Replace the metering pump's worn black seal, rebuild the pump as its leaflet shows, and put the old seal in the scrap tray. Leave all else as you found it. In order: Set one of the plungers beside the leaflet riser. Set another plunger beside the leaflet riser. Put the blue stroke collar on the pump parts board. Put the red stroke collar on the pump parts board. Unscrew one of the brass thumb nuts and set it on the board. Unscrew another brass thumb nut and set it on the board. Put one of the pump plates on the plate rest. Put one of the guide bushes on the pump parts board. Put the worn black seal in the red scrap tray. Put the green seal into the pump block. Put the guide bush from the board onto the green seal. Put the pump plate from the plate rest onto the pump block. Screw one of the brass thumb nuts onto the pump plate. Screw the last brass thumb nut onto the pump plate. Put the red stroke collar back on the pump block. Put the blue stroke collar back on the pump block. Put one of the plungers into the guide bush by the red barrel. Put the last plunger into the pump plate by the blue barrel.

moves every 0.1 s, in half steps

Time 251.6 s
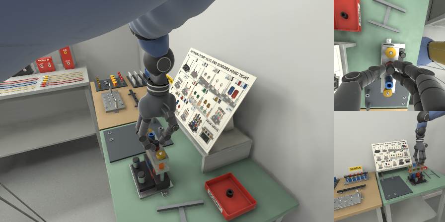C532 R489601367494600501408495461017t500479676i515518678m485518678e508481264

Ri500502500m500503500
hold
Ri500501500m500501500
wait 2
R498478502t500497500i500503500m500503500
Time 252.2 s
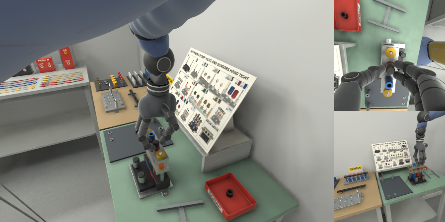C532 R489601367494600501408495461020t500478676i515521678m485521678e508481264

R497458508
R494450523500500498500
R492454543m500501500e496470536
R490476569e500468571
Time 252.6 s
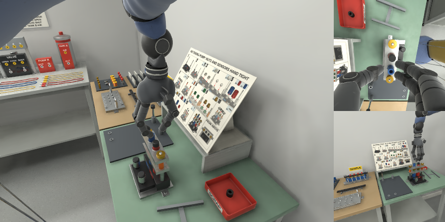C532 R488591374495600501408496461026t500476676i515523678m485524678e507476267

R489502589
R487518599498500500500
R487520599
R487520599e504502604
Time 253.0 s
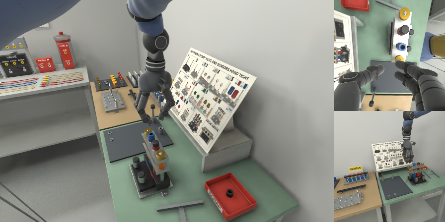C532 R486595393494600499408495461026t500475676i515523678m485524678e508472292

R487520599e498502603
R485520601502500498500
R487522601500500498500
R489522602
